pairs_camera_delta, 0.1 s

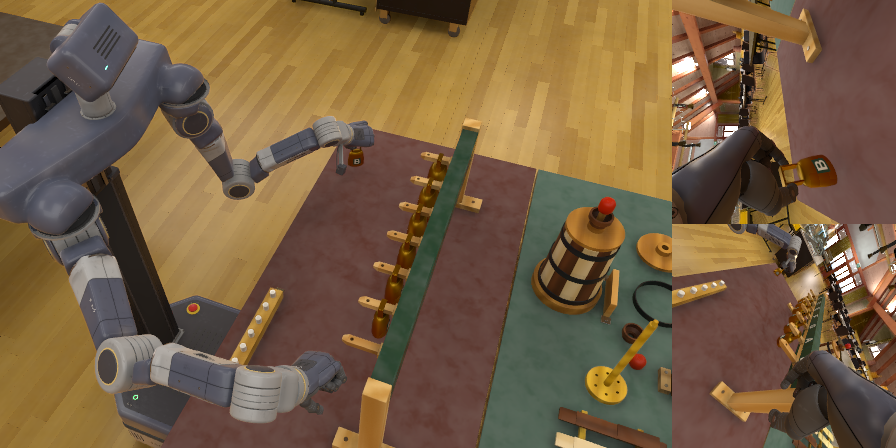R -23 303 1003, 31 71 63, 33 -70 63, 18, tips 15 24 125, 15 70 125, 6 43 74, -10 40 66, -22 39 60. L 65 -241 1742, -12 3 99, -98 14 -13, 13, tips 15 -27 124, 15 -65 125, 7 -44 64, -10 -41 57, -22 -41 52. Base. Camera 1256, 0 -66 -75

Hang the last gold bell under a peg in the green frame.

R: position x=+0 y=+0 z=+0 grip=-1 thumb thumb_x=+1 thumb_y=-1 thumb_z=+0 index index_x=+0 index_y=+0 index_z=+0 middle middle_x=+0 middle_y=+1 middle_z=+0 ring ring_x=+0 ring_y=+0 ring_z=-1 little little_x=+0 little_y=+0 little_z=-1 | L: position x=+6 y=+37 z=-40 rotation rx=-0.5 ry=+5.9 rz=+6.8 grip=-13 thumb thumb_x=+1 thumb_y=-14 thumb_z=-4 index index_x=+2 index_y=+14 index_z=-4 middle middle_x=+0 middle_y=-1 middle_z=+0 ring ring_x=+0 ring_y=-1 ring_z=-1 little little_x=+0 little_y=+0 little_z=+0 | base forward=+0 left=+0 turn_left=+0.0
